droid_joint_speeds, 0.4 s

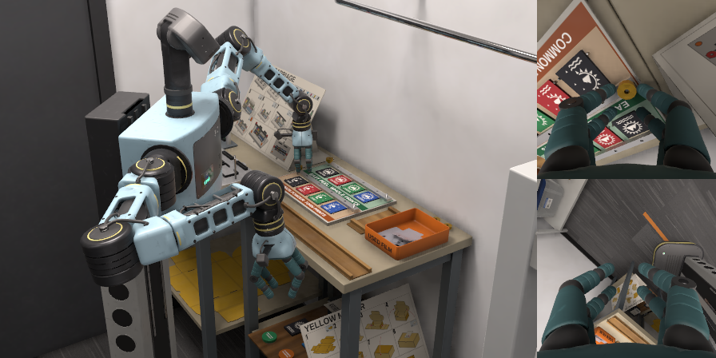R joints 89 88 -78 137 90 -91 -131, 364 -298 191, 17 0 -98, -98 0 -17, 30, tips 19 -23 131, 19 23 131, -19 23 131, -19 -23 131. L joints 26 119 -76 98 -60 41 69, 226 620 31, 6 1 -100, -16 99 0, 26, tips 19 21 131, 19 -21 131, -19 -21 131, -19 22 131. Torso joints 734. Base. Camera 636 -1456 1018, -22 87 -44, 97 24 -2

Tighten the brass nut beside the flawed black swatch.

[0.01, 0.00, 0.01, 0.00, 0.01, -0.01, 0.00, 0.73, 0.000, 0.000, 0.000, 0.000, 0.000, 0.000, 0.000, 0.000, 0.000, 0.000, 0.000, 0.000, -0.08, -0.01, 0.07, -0.05, 0.02, 0.05, 0.54, 0.77, 0.000, 0.000, 0.000, 0.000, 0.000, 0.000, 0.000, 0.000, 0.000, 0.000, 0.000, 0.000, -0.003, 0.000, 0.000, 0.000]
